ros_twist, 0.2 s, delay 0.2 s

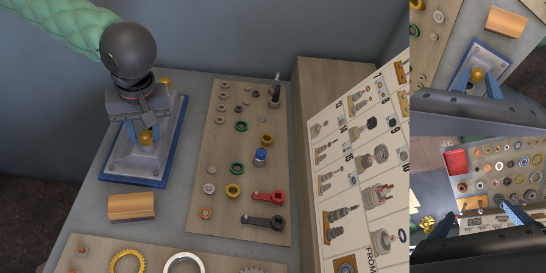R 633 -105 400, 0 0 -100, 0 100 0, 110. L 571 536 98, 0 0 -100, -97 -23 0, 35. Base. Camera 710 112 601, -2 65 -76, 100 6 2

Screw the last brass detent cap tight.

right_twist: {linear: {x: 0.000, y: 0.000, z: 0.000}, angular: {x: 0.00, y: 0.00, z: 0.00}}
right_gripper: {position: 0.110}
left_twist: {linear: {x: 0.002, y: 0.001, z: 0.001}, angular: {x: 0.00, y: 0.00, z: 0.00}}
left_gripper: {position: 0.000}
cmd_vel: {linear: {x: 0.000, y: 0.000}, angular: {z: 0.00}}
